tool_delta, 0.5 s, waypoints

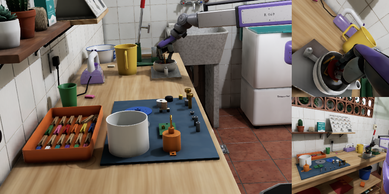R 74 441 1899, -2 100 6, -100 -2 -1, 9, tips 14 34 122, 23 59 122, 6 58 123, -8 29 63, -17 31 56. Base. Camera 513, -2 32 95, 100 6 0

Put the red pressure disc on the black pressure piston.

R500500501500500500502t500499500i500501500m500501500r500500499l501499502 B500500500
